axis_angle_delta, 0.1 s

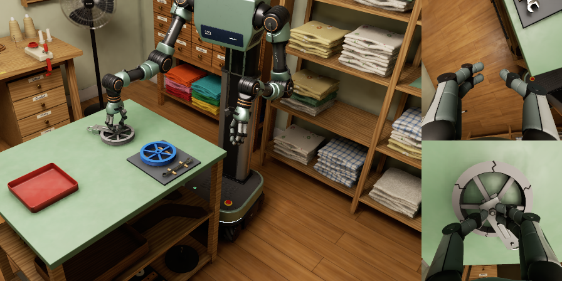R 561 -294 54, 0 -1 -100, 98 -18 0, 12, tips 0 -15 145, 12 14 147, -12 14 147. L 441 272 137, 37 0 -93, -56 -80 -23, 27, tips 0 23 145, 12 -22 147, -12 -22 147. Base. Camera 1717 908 1087, -71 -42 -56, -53 85 4

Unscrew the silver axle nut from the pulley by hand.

right position: 0.0 0.1 0.0; rotation: 0.00 -0.01 -1.00 30.0; gripper: 1.2; thumb: 0.0 0.0 0.0; index: 0.0 0.0 0.0; middle: 0.0 0.0 0.0
left position: 0.0 0.0 0.0; gripper: 2.8; thumb: 0.0 0.0 0.0; index: 0.0 -0.1 0.0; middle: 0.0 -0.1 0.0
base: 0.0 0.0 0.0
